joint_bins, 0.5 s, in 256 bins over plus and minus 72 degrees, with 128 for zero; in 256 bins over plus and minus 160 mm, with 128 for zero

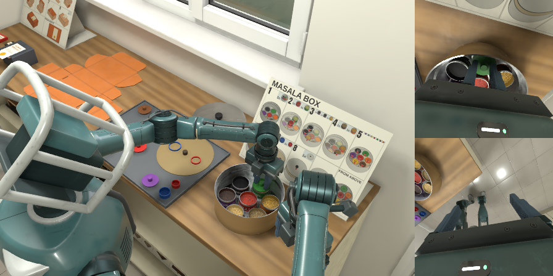R joints 115 49 -92 98 -71 105 -129, 442 -238 290, 0 0 -100, 0 -100 0, 110. L joints 76 14 -72 54 70 -93 60, 599 117 59, 1 0 -100, 37 -93 0, 28. Torso joints 398. Base. Camera 86 -553 1035, 31 65 -69, 90 -43 0

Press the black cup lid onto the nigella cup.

128 128 128 128 128 128 128 255 132 136 133 141 132 118 131 64 128 128 128 128
